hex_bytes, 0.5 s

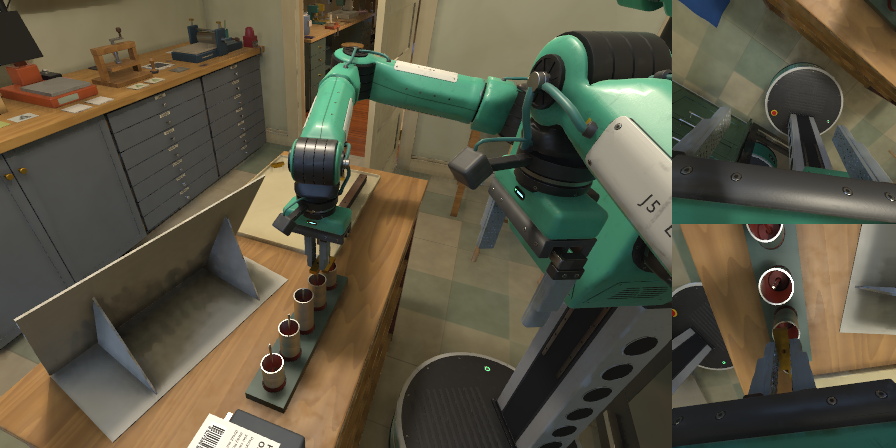R -20 471 508, 0 100 0, -94 1 35, 13. L 204 284 293, 0 100 0, -7 0 100, 110. Base. Camera 614, 2 60 80, 100 -3 0

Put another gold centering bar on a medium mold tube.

7FB80C830800800800FFF7FD8047FE800800800000800800800
